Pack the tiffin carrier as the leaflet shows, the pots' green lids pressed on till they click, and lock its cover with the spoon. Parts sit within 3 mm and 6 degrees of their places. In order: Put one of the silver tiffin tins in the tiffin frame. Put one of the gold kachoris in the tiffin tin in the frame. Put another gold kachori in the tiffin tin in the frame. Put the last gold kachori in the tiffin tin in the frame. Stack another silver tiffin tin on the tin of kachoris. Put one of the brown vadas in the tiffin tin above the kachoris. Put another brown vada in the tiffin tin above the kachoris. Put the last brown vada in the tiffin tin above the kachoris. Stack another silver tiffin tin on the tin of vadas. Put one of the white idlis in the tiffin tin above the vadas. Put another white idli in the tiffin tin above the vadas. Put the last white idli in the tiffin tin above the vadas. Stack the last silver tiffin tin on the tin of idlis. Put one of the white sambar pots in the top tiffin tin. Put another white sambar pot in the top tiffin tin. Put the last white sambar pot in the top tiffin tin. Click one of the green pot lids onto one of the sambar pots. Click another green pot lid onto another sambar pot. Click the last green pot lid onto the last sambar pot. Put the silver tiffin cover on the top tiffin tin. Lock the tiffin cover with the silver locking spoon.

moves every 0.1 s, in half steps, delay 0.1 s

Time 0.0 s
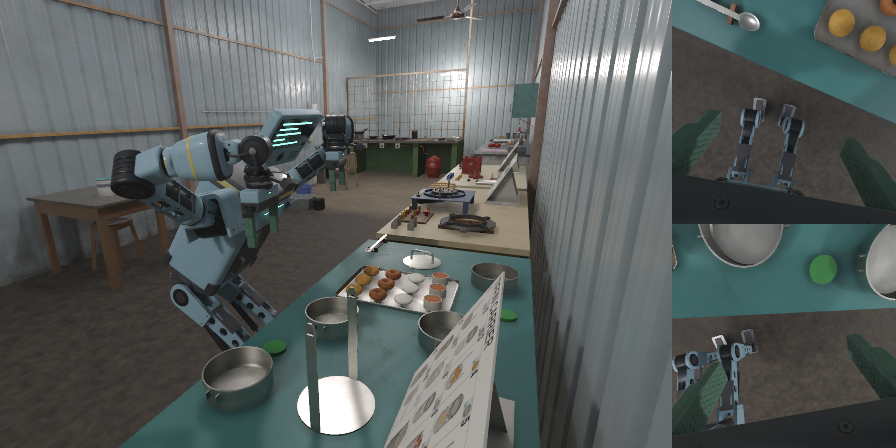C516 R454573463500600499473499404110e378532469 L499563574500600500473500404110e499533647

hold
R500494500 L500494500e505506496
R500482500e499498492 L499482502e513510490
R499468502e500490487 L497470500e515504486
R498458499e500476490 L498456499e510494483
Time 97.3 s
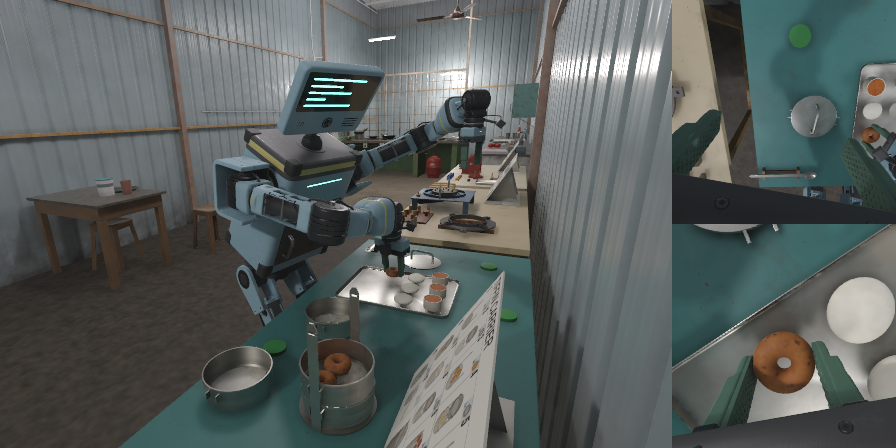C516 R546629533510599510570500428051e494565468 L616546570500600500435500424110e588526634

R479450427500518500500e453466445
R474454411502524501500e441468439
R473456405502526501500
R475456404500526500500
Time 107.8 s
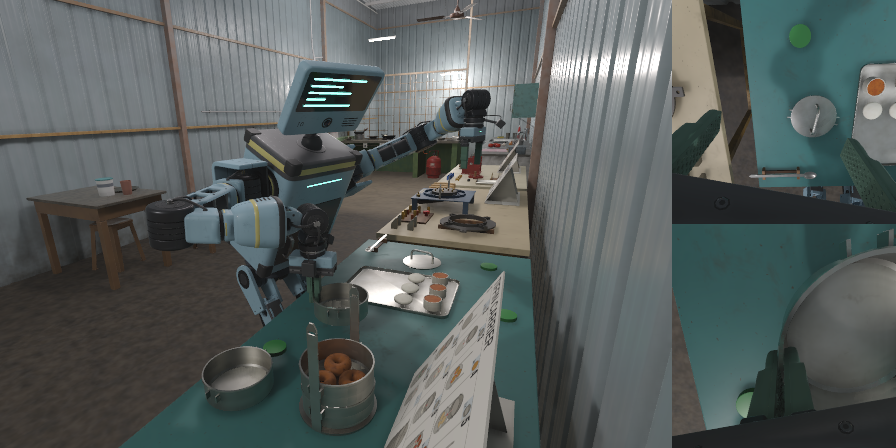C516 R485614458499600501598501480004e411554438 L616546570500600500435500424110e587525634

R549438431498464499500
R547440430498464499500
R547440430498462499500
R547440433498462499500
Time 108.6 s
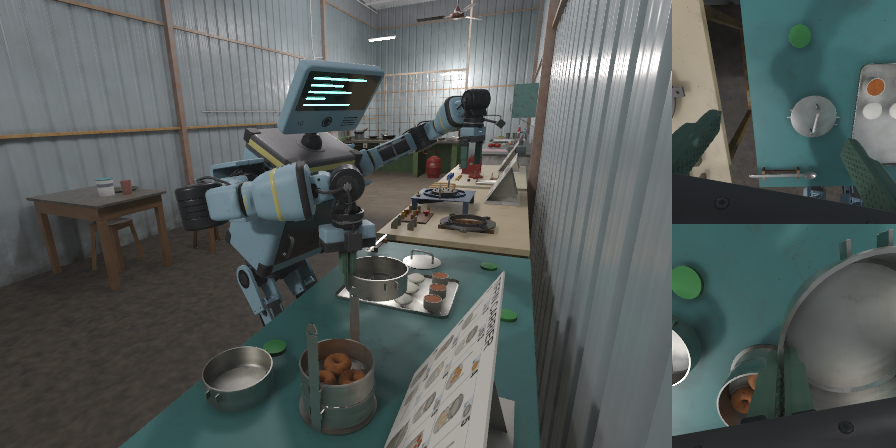C516 R506587428499600500593501536004e430543436 L616546570500600500435500424110e587524634

R546440432498464499500
R547440433498464499500
R542450444498468499500
R530464460497478498500
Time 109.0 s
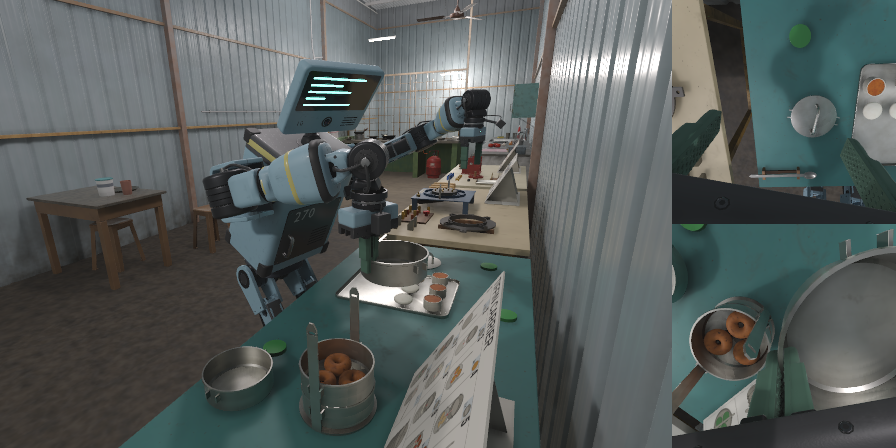C516 R515574413499600501579500561004e446538439 L616546570500600500435500424110e587525634

R516478475497488498500
R507490488498494499500
hold
hold
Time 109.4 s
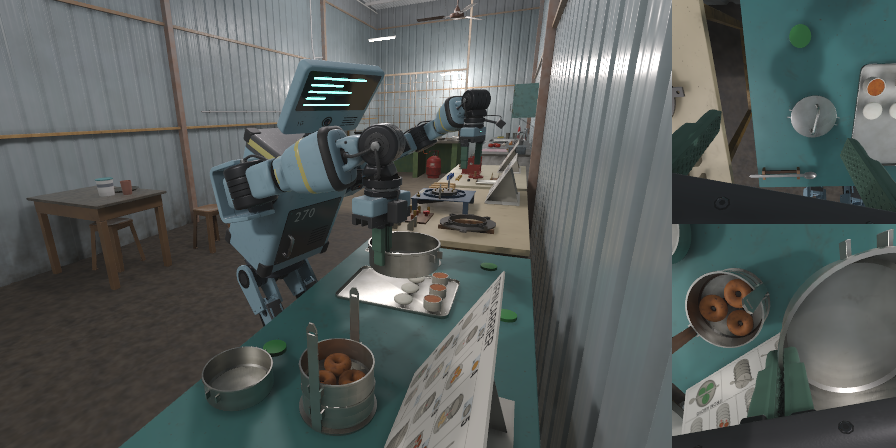C516 R520569407500600500572500569004e454535442 L616546570500600500435500424110e587525634

hold
hold
R480500497500520500500
R461498496500538500500e458498489 Le500502500
R450498493501546498500e451500486
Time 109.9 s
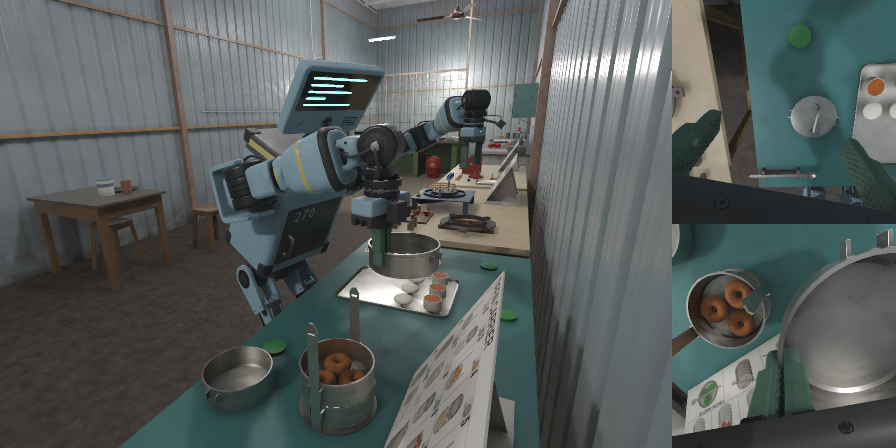C516 R518569407500600499576501565004e453535441 L616546570500600500435500424110e587525634

R450498493503548500500e453502490
R452498494503550500500e454502491
R452498494501550498500e452504491
R450498493500548500500e452502494
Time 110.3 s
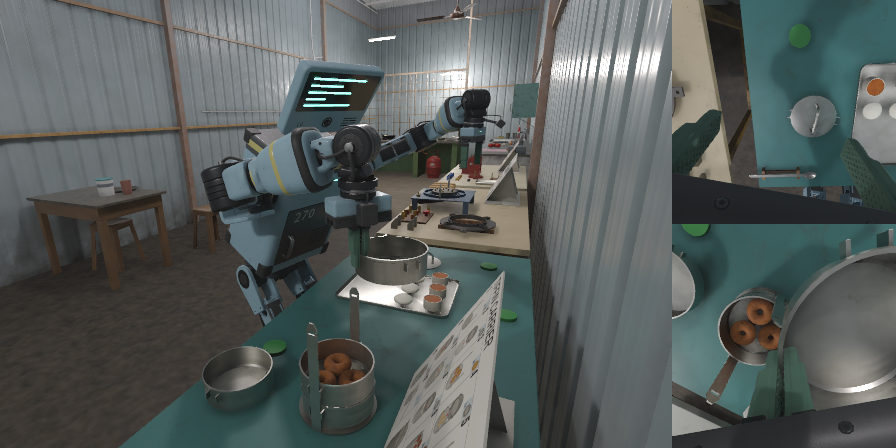C516 R508569405500600500594500534004e442535439 L616546570500600500435500424110e587525634

R450498493502548501500
R452498494501548498500
R452500494501548498500
R450500493500548500500
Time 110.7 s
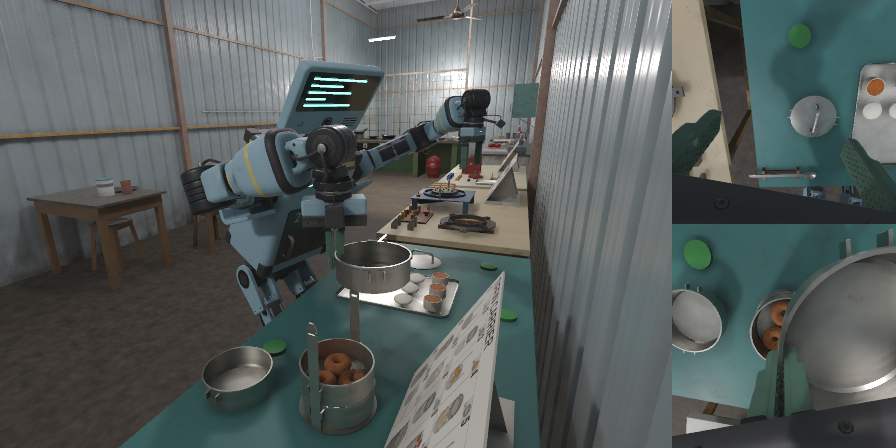C516 R497569404500600500600500497004e431536438 L616546570500600500435500424110e587525634

R450502493502548501500
R452508494500548500500
R456516495500544500500
R472524497501528498500
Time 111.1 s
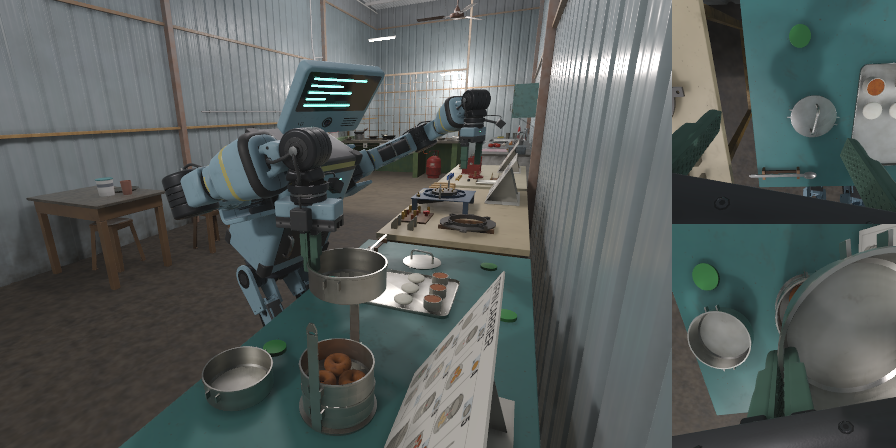C516 R486570402500600500592500461004e422539437 L616546570500600500435500424110e587525634

R490530500501512498500
R500530500
R501524498e494504498
R500514500e496500499
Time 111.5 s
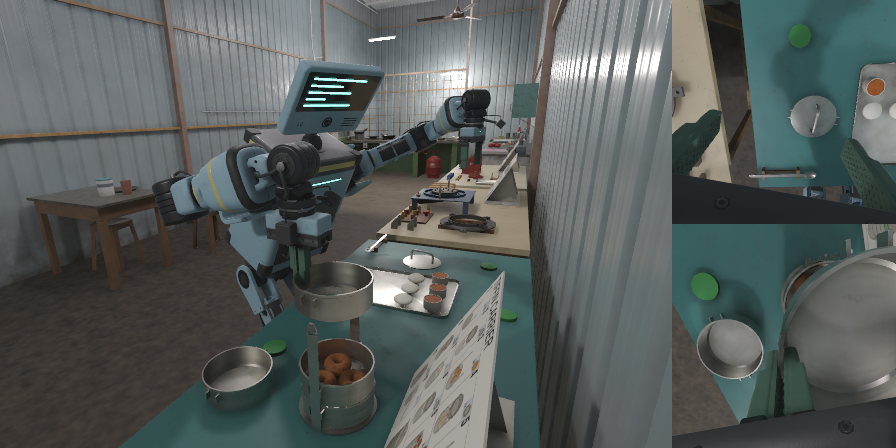C516 R482576402500600501586500449004e417542438 L616546570500600500435500424110e587525634

Re498500499
hold
R500498500
R500502500
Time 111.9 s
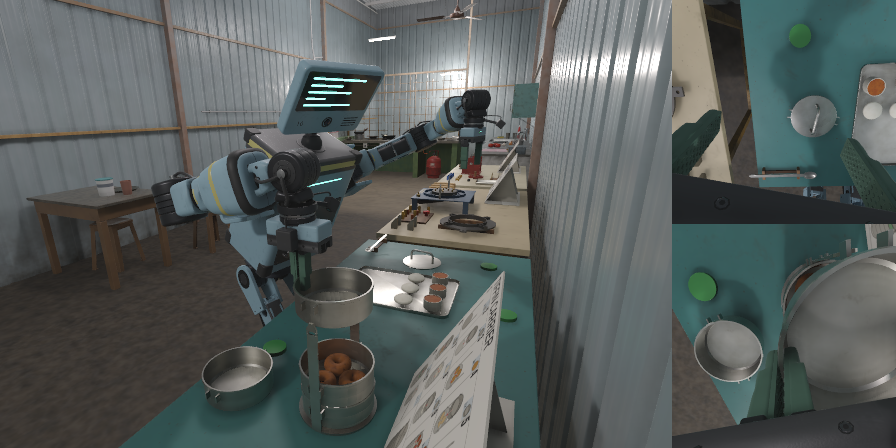C516 R482578402500600501586500449004e417542438 L616546570500600500435500424110e587525634

R500518500
R500536500
R500546500497502500500
R501554498
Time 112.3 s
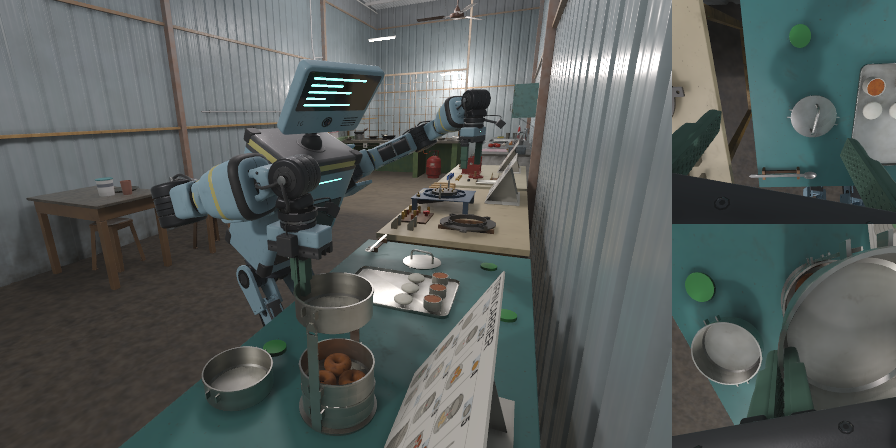C516 R482582402500600501586500449004e416543438 L616546570500600500435500424110e587525634

R501568498
R500580500e493518500
R500568503501500498500
R500550503
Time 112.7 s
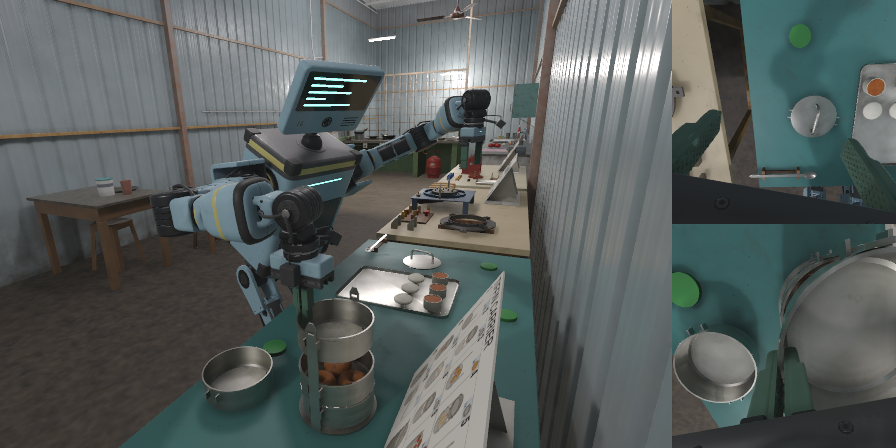C516 R482597402499600499586500448004e414548437 L616546570500600500435500424110e587525634

R500536500
R500524500
R500512500
hold
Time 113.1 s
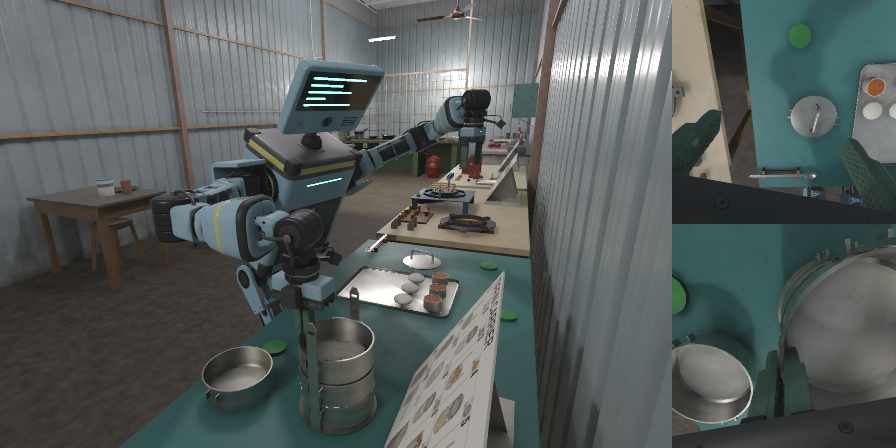C516 R482606402500600500586500449004e414550437 L616546570500600500435500424110e587525634

hold
R498502499500500500509
R498502496
R500502497
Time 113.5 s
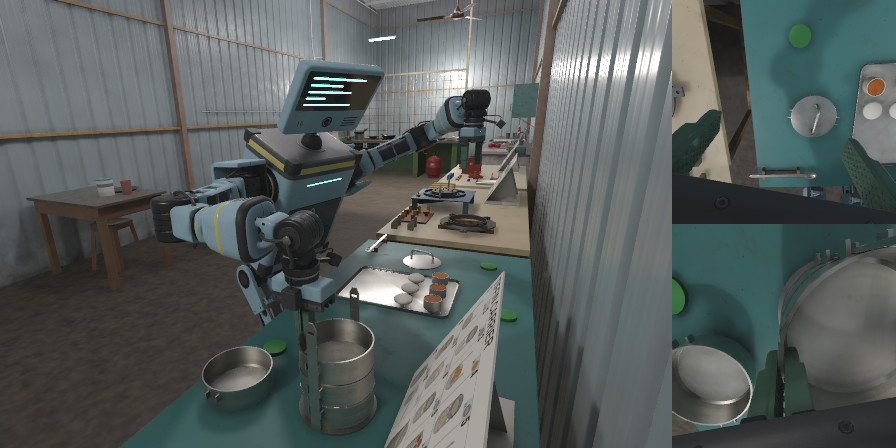C516 R482606402500600500586500449004e414551437 L616546570500600500435500424110e587525634

R504502501
R505502506
R506502509
R504500508
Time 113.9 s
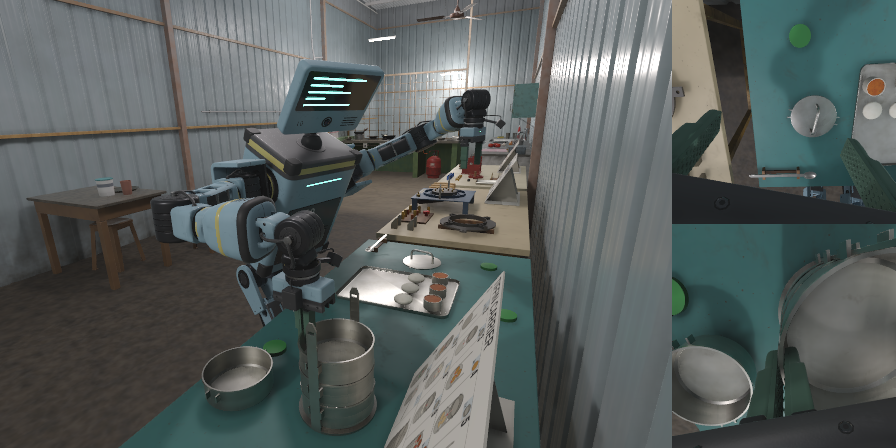C516 R482606402500600500586500448004e414551437 L616546570500600500435500424110e587525634

R501500506
R498500499500500500509
R498500493
hold
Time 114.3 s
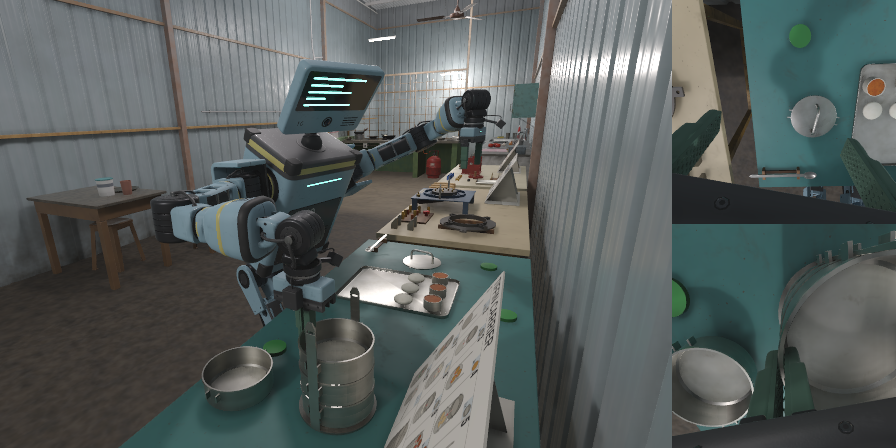C516 R483606402500600500586500448004e414551437 L616546570500600500435500424110e587525634

hold
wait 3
R501500498500500500540
R501500498500500500540
R501502498500500500540
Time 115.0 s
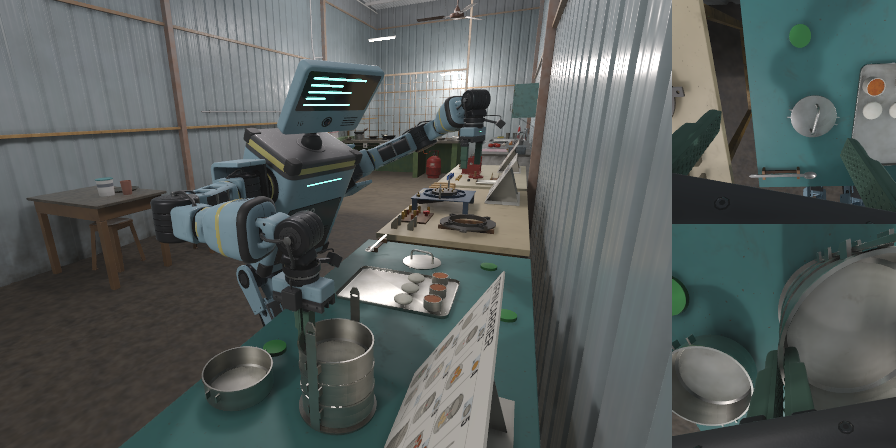C516 R482606402500600500586500448007e414551437 L616546570500600500435500424110e587525634

R500500500500500500540
R500500500500500500527
hold
hold
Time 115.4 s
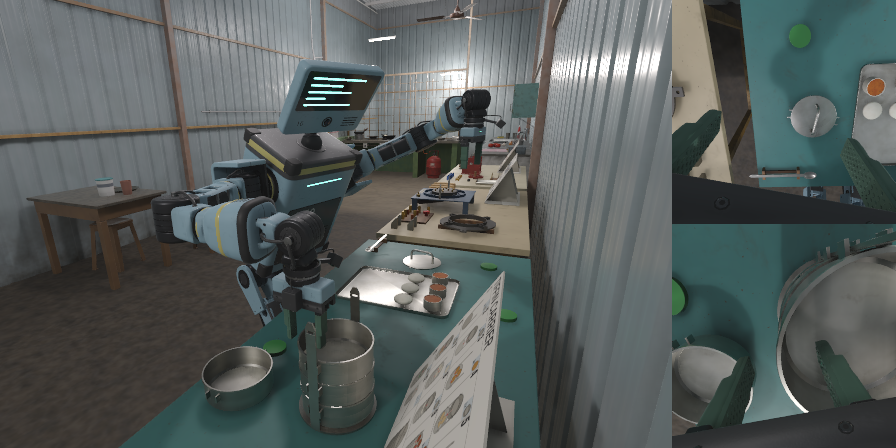C516 R482606402500600500586500448063e414551437 L616546570500600500435500424110e587525634

hold
R500488500
R500466500
R499438502
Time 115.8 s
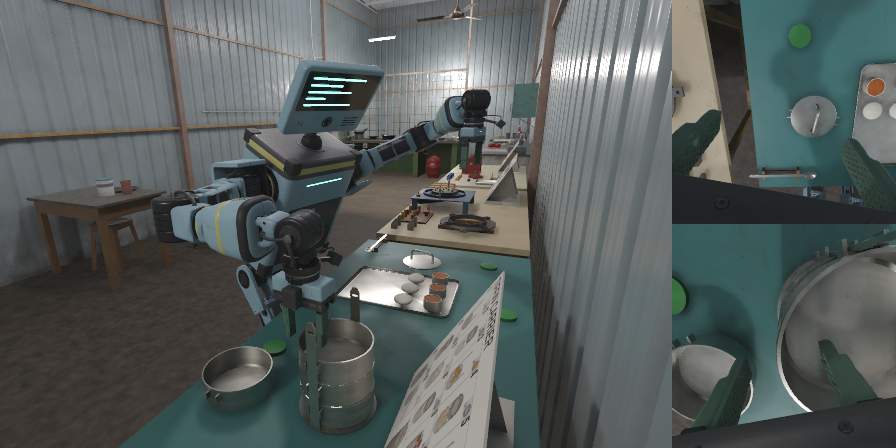C516 R483604402500600500586500448063e414551437 L616546570500600500435500424110e587525634

R502414504
R509406514497500500500e510464500
R520416527
R529438544498500503500
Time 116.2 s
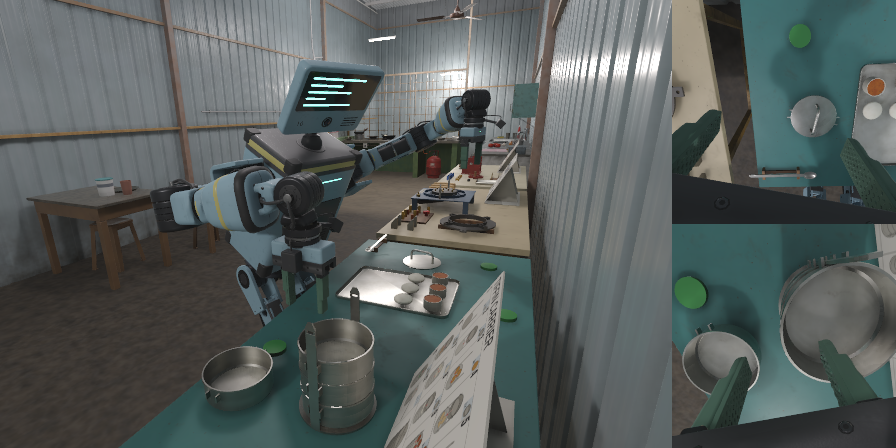C516 R484586404500600499586499448063e415545437 L616546570500600500435500424110e587525634

R542466561498500503500
R551494573496500502500
R557514577496500502500e535496496
R557526580498500503500e540494497
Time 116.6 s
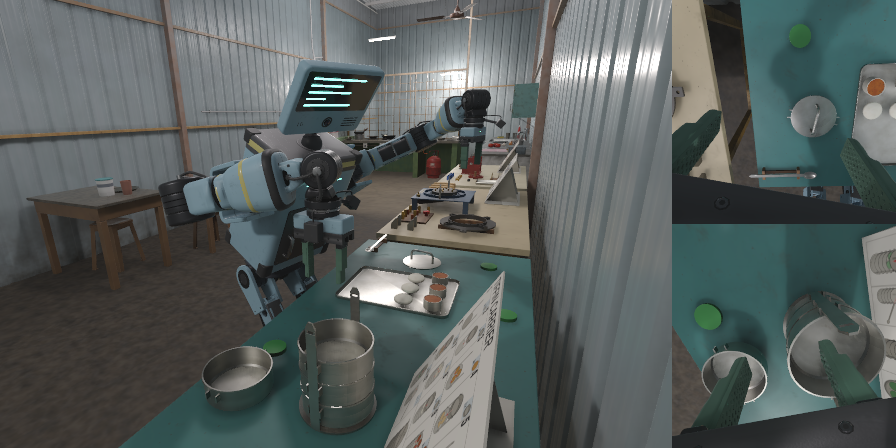C516 R494580418498600496586499448063e421542437 L616546570500600500435500424110e587525634

R557530580498498503500
R556532579496498502500
R556532579496500502500
R556532579496500502500
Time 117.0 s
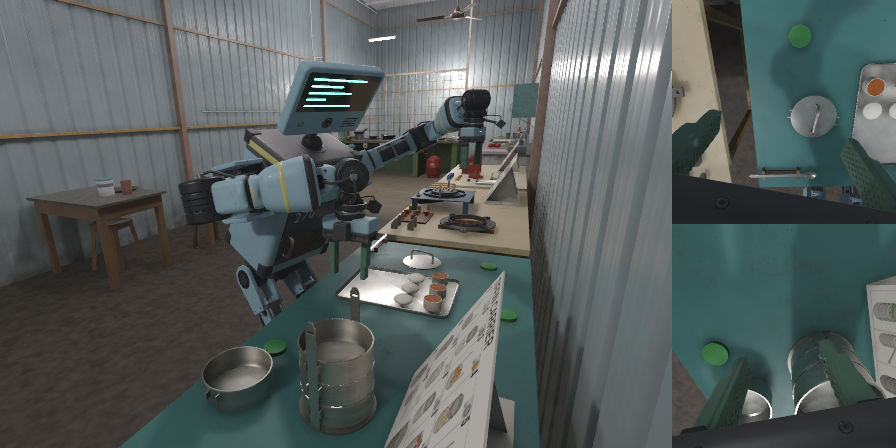C516 R507587435496600493586500449063e431542437 L616546570500600500435500424110e587525634

R557532580496500502500e571500508
R557532580496500502500e573496512
R556530579496500502500
R556532579498500503500
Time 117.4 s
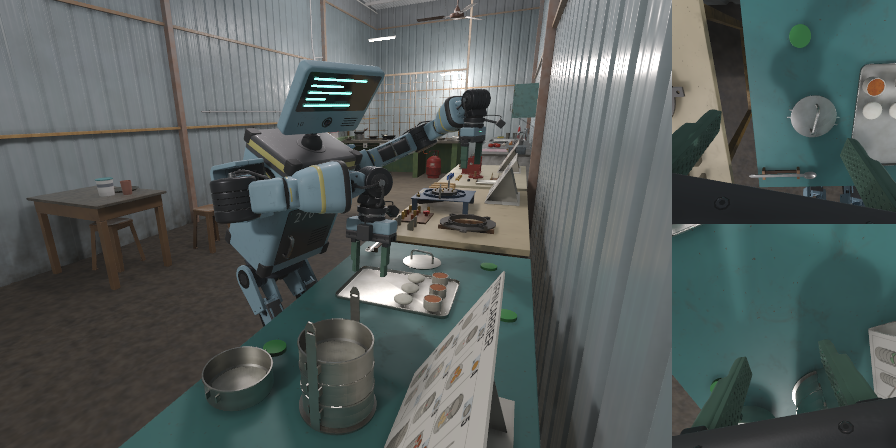C516 R520594453494599490586499449063e446542438 L616546570500600500435500424110e587525634

R557530577496500502500
R557530577496500502500
R556532579496500502500e581504538
R555536576495500504500
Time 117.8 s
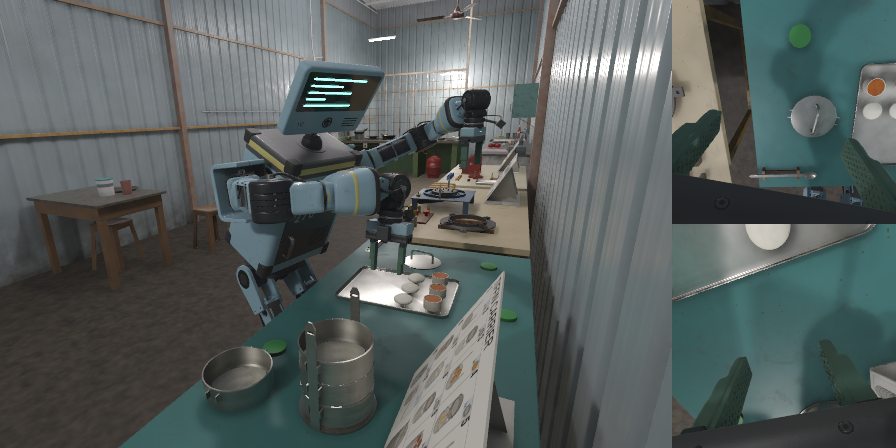C516 R532601470492599487586500449063e464544444 L616546570500600500435500424110e587525634

R555542573
R548556566496498502500
R539570554496498502500
R527568538497500500500
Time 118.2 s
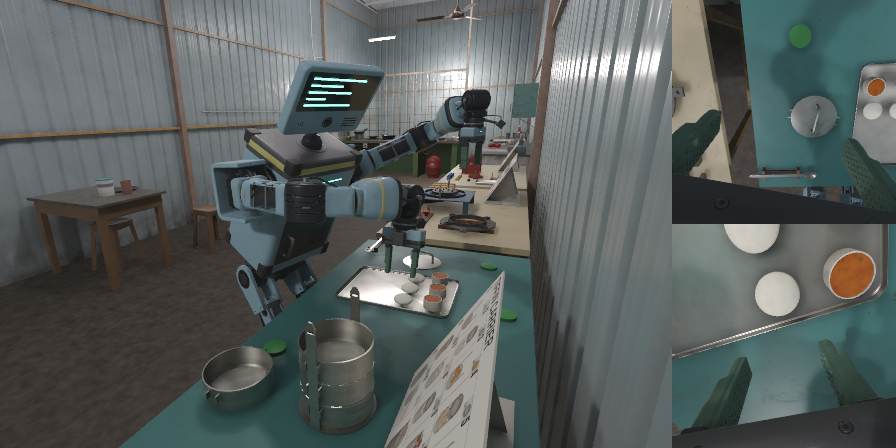C516 R543612486490598483586500449063e482548454 L616546570500600500435500424110e587525634

R514556521497500500500
R505536506
R502516501
hold
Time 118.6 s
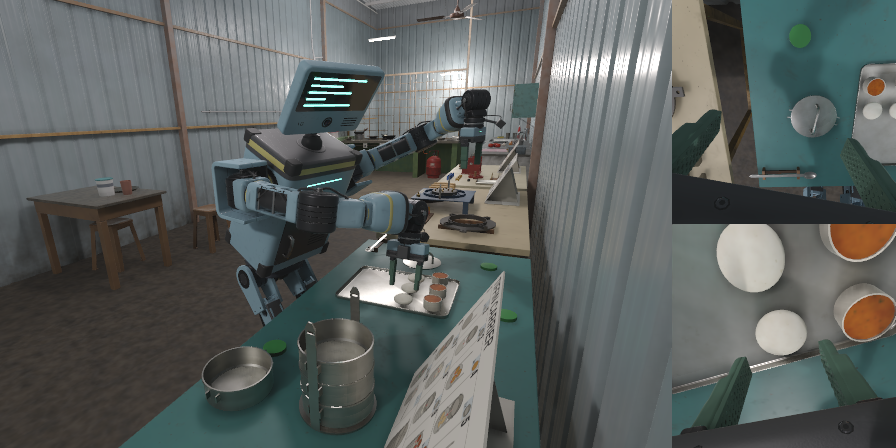C516 R546622490489598482586500449063e488555460 L616546570500600500435500424110e587525634

hold
R500522500501500498504e500504500
R500544500
R500548500
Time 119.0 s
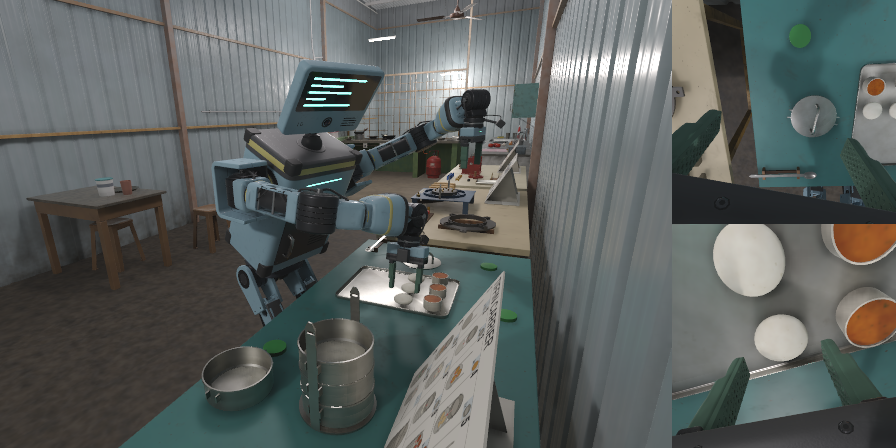C516 R546626490490598482586500449067e488556460 L616546570500600500435500424110e587525634

R500540500
R500522500
R500506500
hold
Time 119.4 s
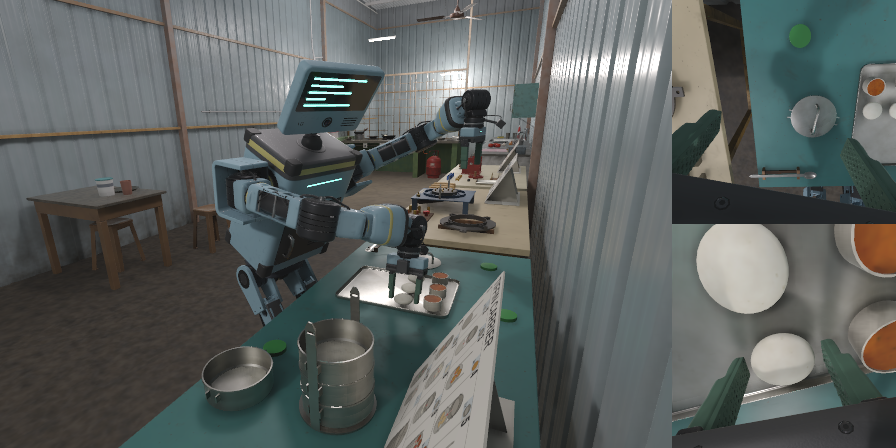C516 R546633490490598482586500449067e488560461 L616546570500600500435500424110e587525634

hold
R500500500500500500484
hold
hold
R500500500500500500496
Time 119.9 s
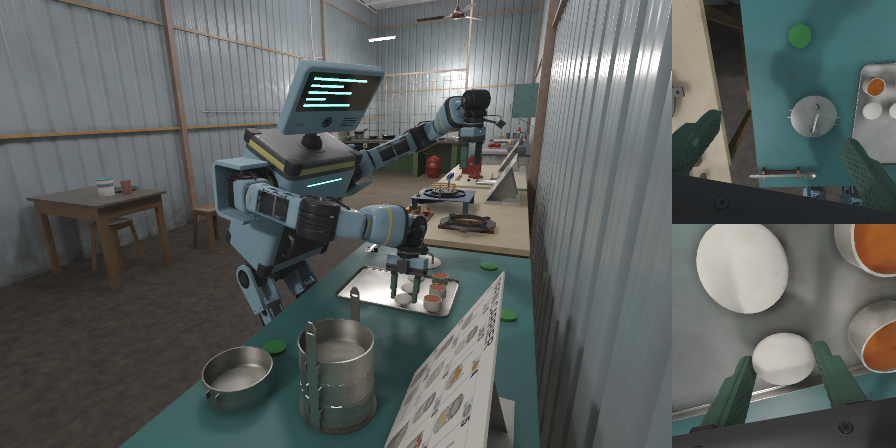C516 R546633490490598482586500449053e488560461 L616546570500600500435500424110e587525634

R500486500
R500462500500502500500
R498434499500506500500
R497410498500510500500
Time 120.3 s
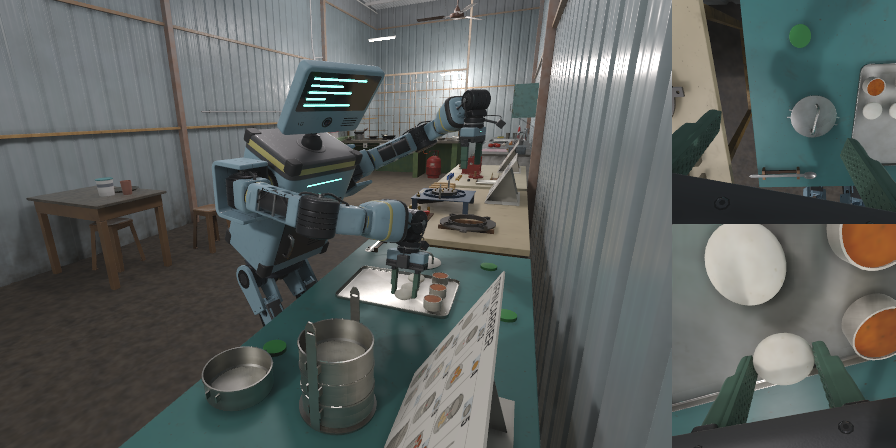C516 R546627490490598482586500448051e488559460 L616546570500600500435500424110e587525634

R493396490500510500500e490440490
R487396478499510502500e479436484
R477406460499512502500
R467418443500514500500
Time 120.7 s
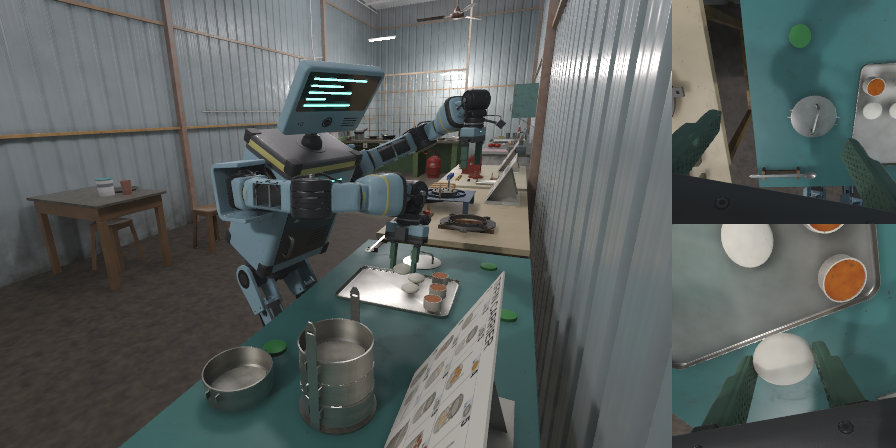C516 R544605486488598483581499442051e485547457 L616546570500600500435500424110e587525634

R458434426500514500500
R452452417502512501500
R451464411502510501500e432482461
R451468409499510502500
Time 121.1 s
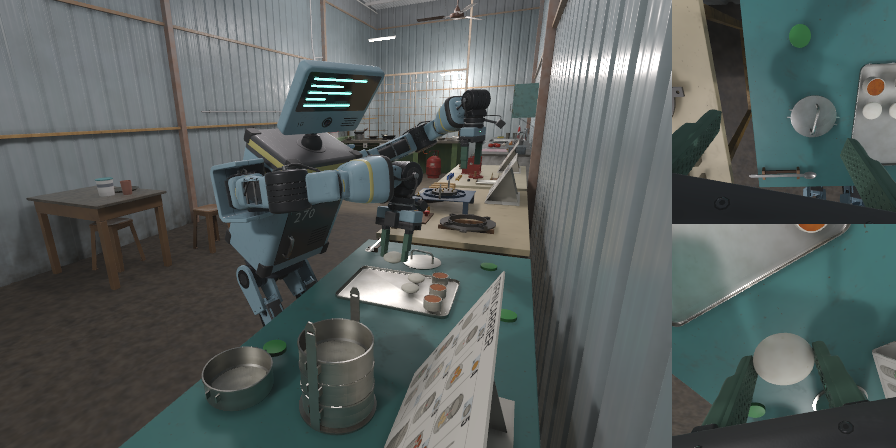C516 R535592470487598485575500434051e473540449 L616546570500600500435500424110e587525634

R448470409499512502500
R448472409500512500500e432472477
R449472407500512500500e435468484 Le499496502
R451470409500512500500e441482486
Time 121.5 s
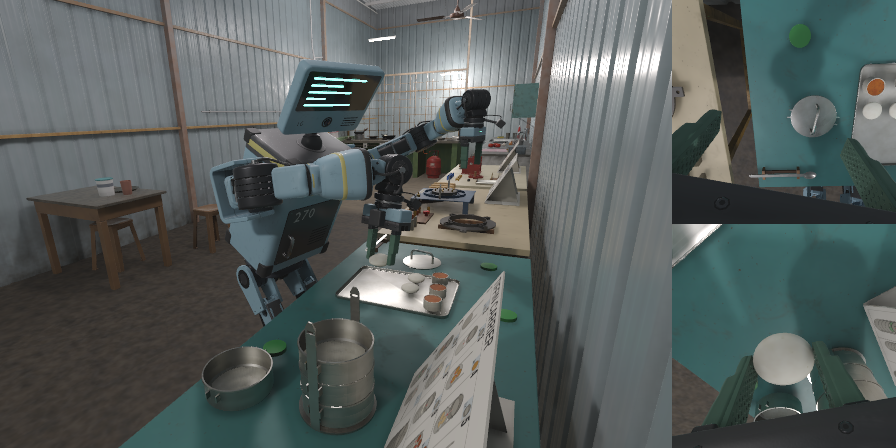C516 R523585449485598486569500428051e458536443 L616545570500600500435500424110e587525634

R451474409500510500500e448498486
R451468409500510500500e450494490
R449470407499512502500e460494493
R449472407499512502500e466496495
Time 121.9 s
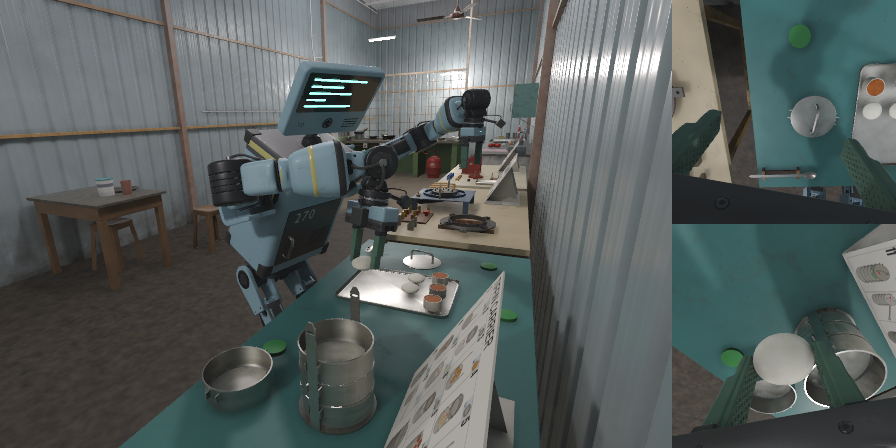C516 R512579429484598488563500422051e445533440 L616546570500600500435500424110e587525634

R451470409498510499500e471494496
R449472407498510499500e475498496
R449476407498512499500e481496498
R449488407499512502500e493498500
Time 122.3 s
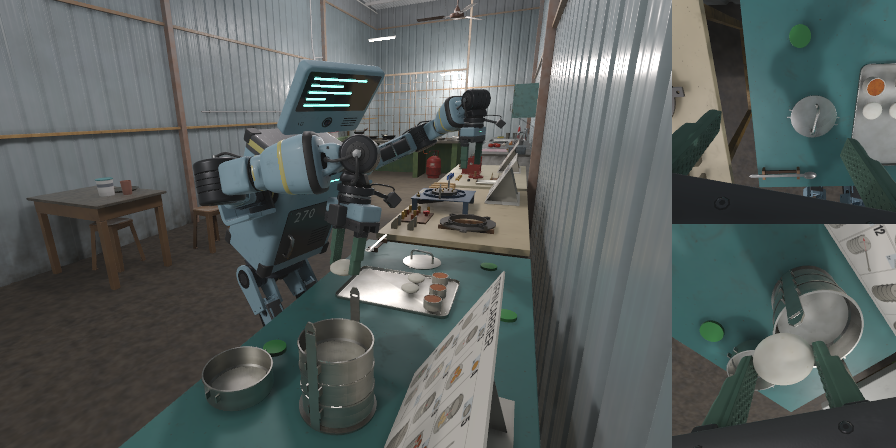C516 R500573408483598489556500417051e438533439 L616546570500600500435500424110e587524634

R456508415499510502500e496508499
R464538431500508500500e495516496
R473566450498506499500
R484588468
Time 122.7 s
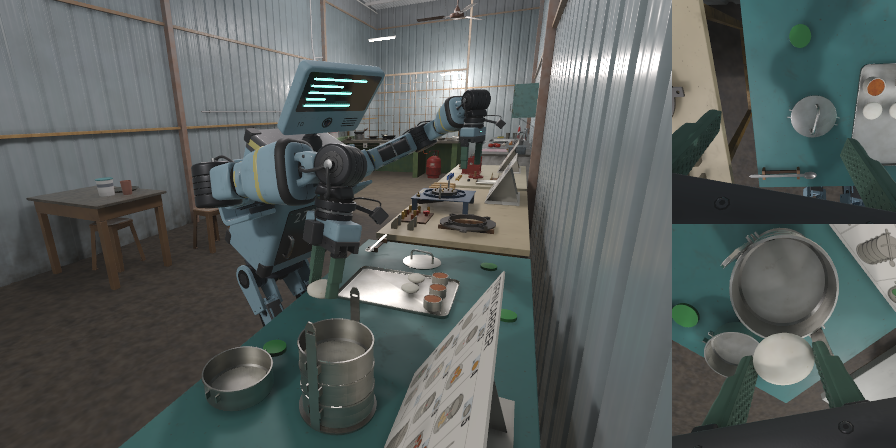C516 R491577392482598490550500413051e437534438 L616546570500600500435500424110e587525634

R494588485
R498568496
R502540501500502500500
R502516501
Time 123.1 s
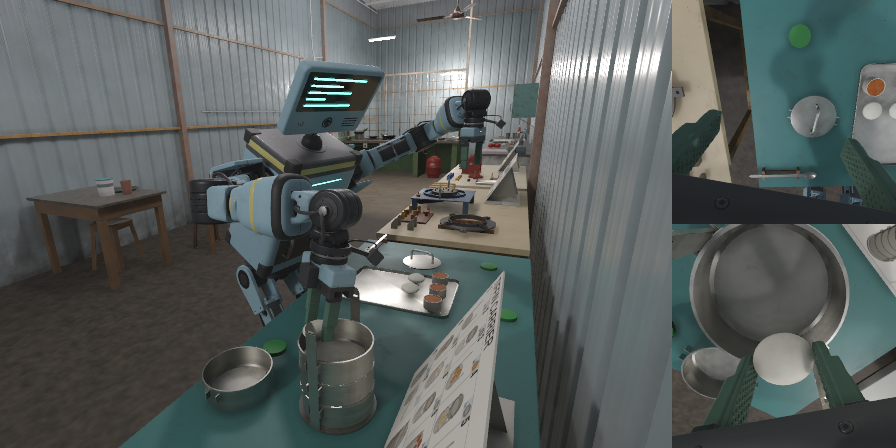C516 R489594389482598490549500413051e435542437 L616546570500600500435500424110e587525634

hold
hold
R499520502
R498540503500498500500
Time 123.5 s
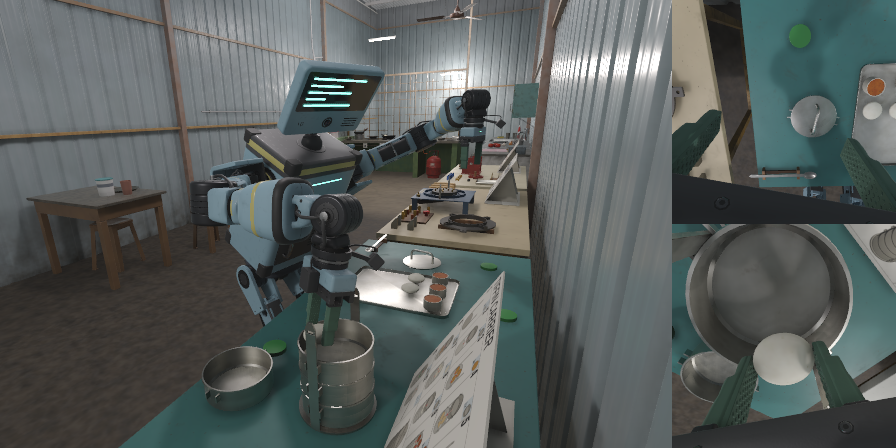C516 R489595389482598490548500412051e435543437 L616546570500600500435500424110e587525634

R498552503
R499552502
R500544500e500510500
R500532500
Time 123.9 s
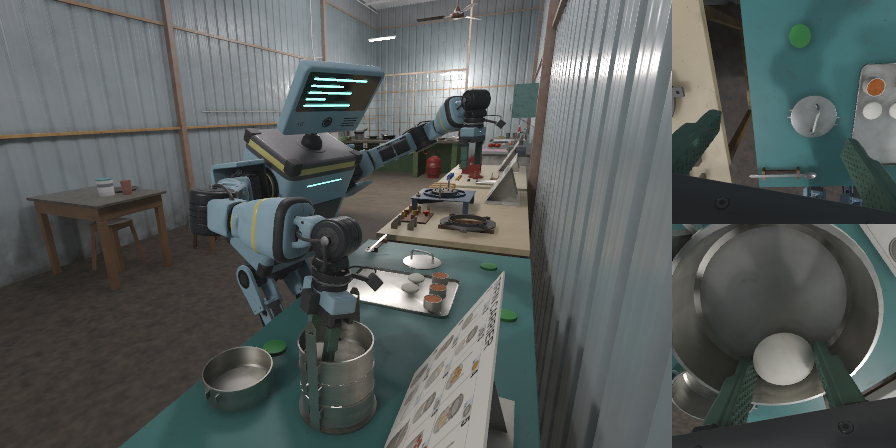C516 R489606389482598490549500413051e434547436 L616546570500600500435500424110e587525634

R500516500
hold
hold
hold
R500502500500500500510
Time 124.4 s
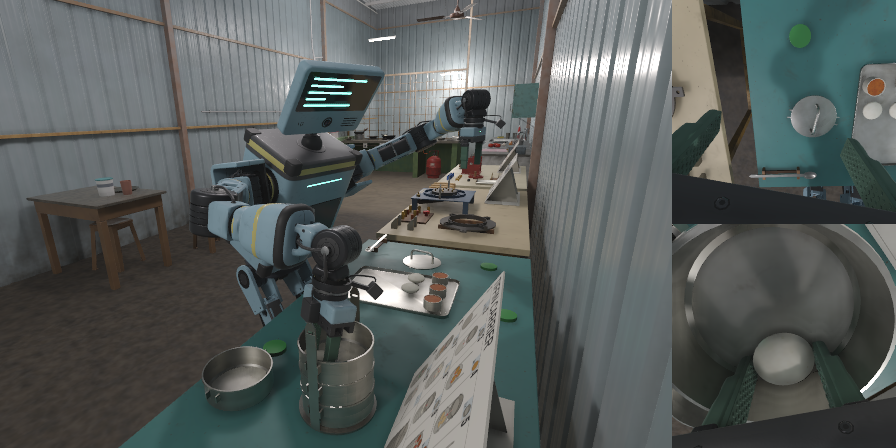C516 R489609389482598490549500413051e434548436 L616546570500600500435500424110e587525634

hold
R500500500
hold
R500494500
R500476500
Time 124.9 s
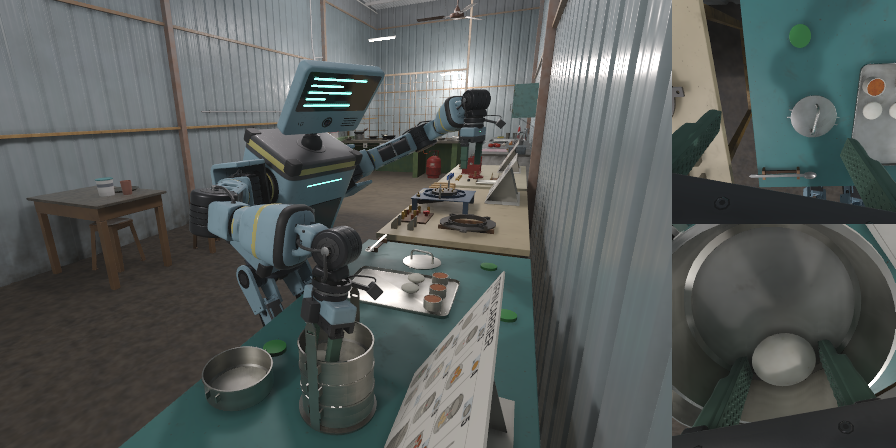C516 R489609389482598490549500413061e434548436 L616546570500600500435500424110e587525634

R500450500
R500422500
R500404500
R499396502
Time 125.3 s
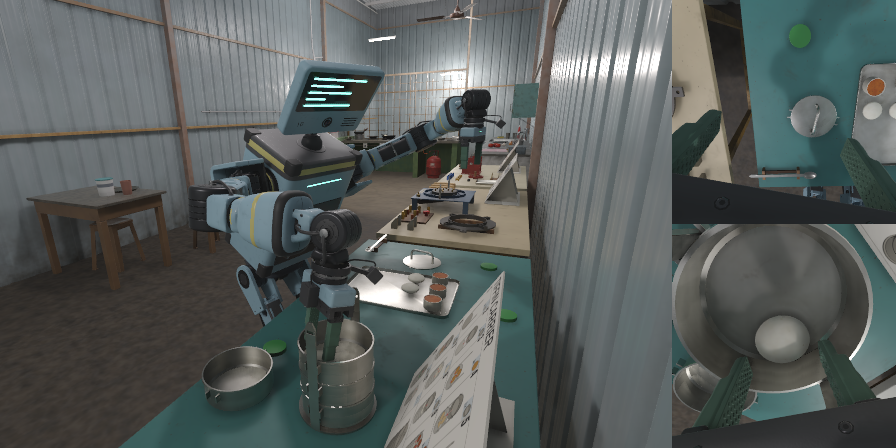C516 R489599389482598490549500413061e434544436 L616546570500600500435500424110e587525634

R500394503e511452508 Le499500502
R508400513500506500500e517452510
R514412528500510500500e517460510
R524440545499518502500e516472509
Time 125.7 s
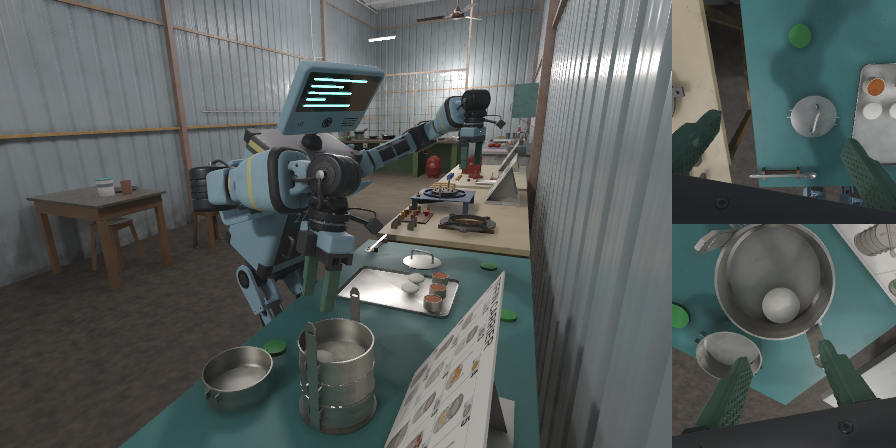C516 R490576390482598490547500412061e436535438 L616546570500600500435500424110e587525634

R533470562499524502500e514476508
R541504576502528501500e510484507
R544526585502532501500e513498502
R544540588502534501500e517506500
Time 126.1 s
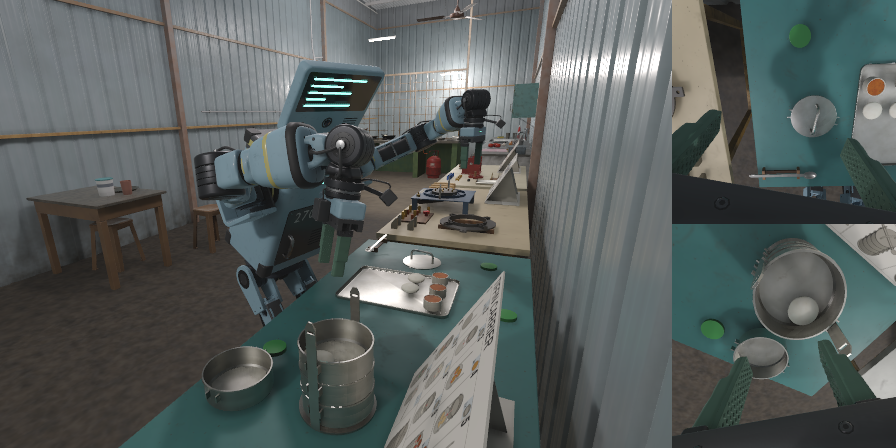C516 R497569403481598493532499405061e439529440 L616546570500600500435500424110e587524634

R545546586500532500500
R545546586501532498500
R547544587503534500500
R547546587503534500500
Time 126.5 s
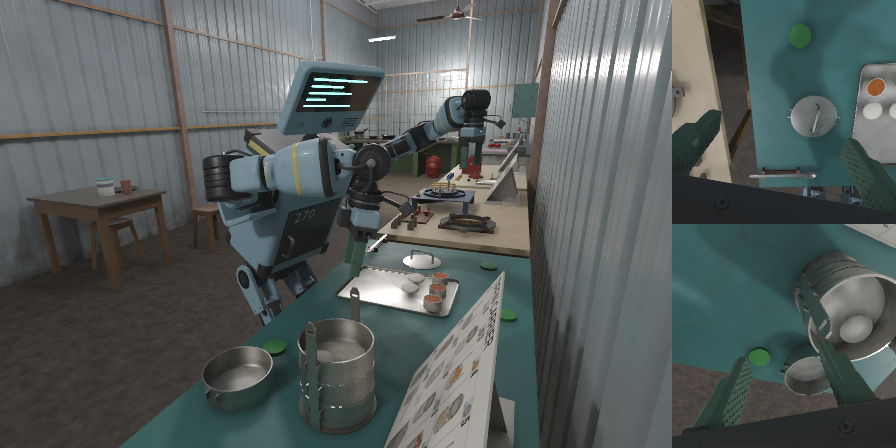C516 R507578422479598497508499400061e443532440 L616546570500600500435500424110e587525634

R547544585500532500500e538510506
R547544585500532500500e538508509
R547544587501532498500e543510509
R545546586501532498500e544514511
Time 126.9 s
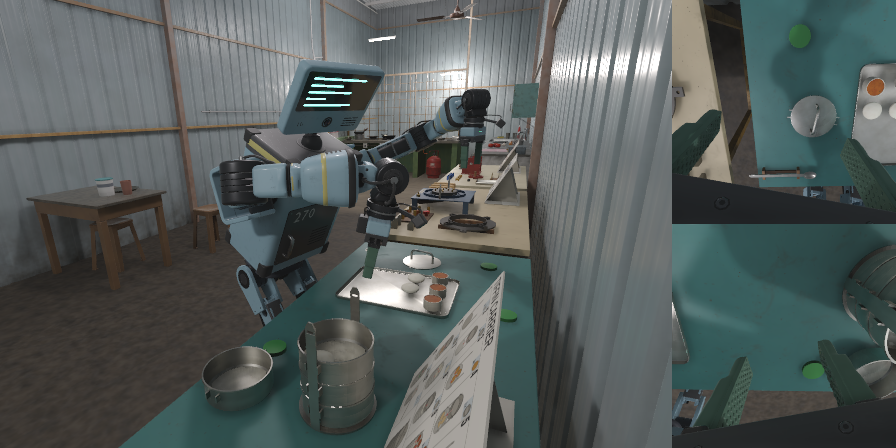C516 R517588441479598503483499401061e452534441 L616546570500600500435500424110e587524634

R547542585500534500500e546512515
R545546586502534501500e552520517
R548544586501532498500
R547544585501532498500
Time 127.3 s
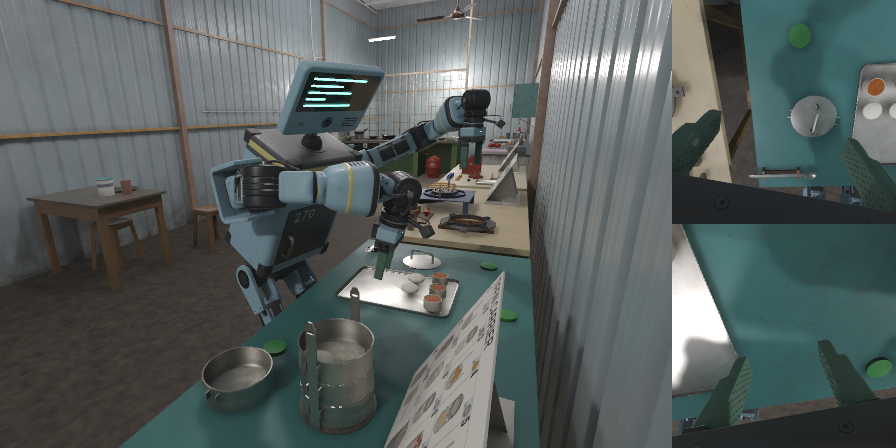C516 R528597461481598508459500409061e462537444 L616546570500600500435500424110e587524634

R547544585500532500500
R547544585500532500500
R548544586500532500500
R548544586501534498500
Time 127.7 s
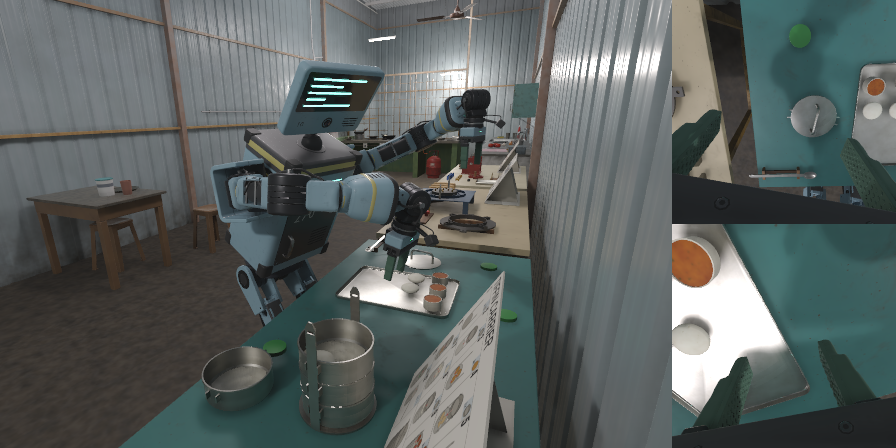C516 R538607479483598513438499422061e475543450 L616546570500600500435500424110e587524634

R548544583500534497500
R546544582498532499500e552520544
R546540579500530500500e550518547
R535532564501522498500
